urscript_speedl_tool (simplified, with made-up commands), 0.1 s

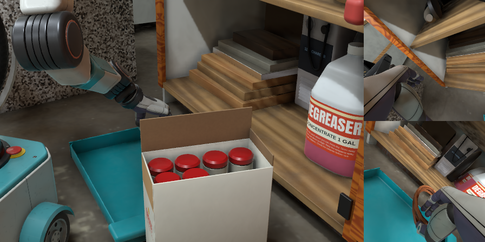R -79 585 1117, 6 100 4, 85 -7 52, 23, tips 15 32 120, 20 72 123, 3 67 123, -12 69 120, -28 72 108. L -156 253 1435, 0 100 0, -32 0 -95, 93, tips 15 10 122, 21 -103 119, 4 -105 123, -13 -106 119, -28 -102 98. Camera 737, 0 44 90, 100 1 0

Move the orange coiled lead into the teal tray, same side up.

right: speedl(in_tool([0.061, -0.189, 0.104, -0.02, 0.00, 0.00]), a=5)
right: rq_move(234)
right: set_thumb([0.000, 0.000, 0.000])
right: set_index([0.000, 0.000, 0.000])
right: set_middle([0.000, 0.000, 0.000])
right: set_ring([0.000, 0.000, 0.000])
right: set_little([0.000, 0.000, 0.000])
left: speedl(in_tool([0.000, 0.000, 0.000, 0.00, 0.00, 0.00]), a=5)
left: rq_move(0)
left: set_thumb([0.000, 0.000, 0.000])
left: set_index([0.000, 0.000, 0.000])
left: set_middle([0.000, 0.000, 0.000])
left: set_ring([0.000, 0.000, 0.000])
left: set_little([0.000, 0.000, 0.000])
